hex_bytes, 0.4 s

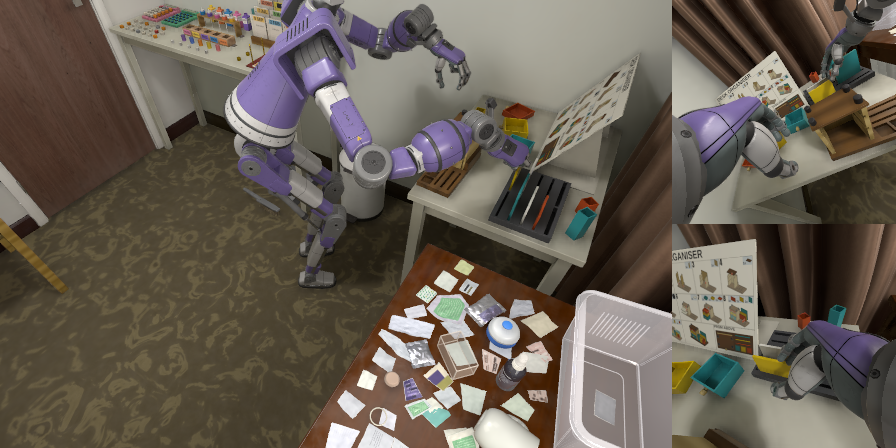R 483 720 913, 25 78 57, 86 10 -51, 36, tips 15 22 124, 24 72 126, 6 75 125, -10 40 65. L 355 637 1194, 16 98 -8, -87 18 46, 41, tips 15 -18 124, 24 -74 126, 6 -75 125, -10 -41 66. Base. Camera 1590, -2 74 68, 100 3 0

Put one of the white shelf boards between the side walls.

90BB2C91786456A825CBE7FF8298028017C38028007AE8028008008007E280B8087F87F57EBB4E8007D3801800822801800824801800800800800800800
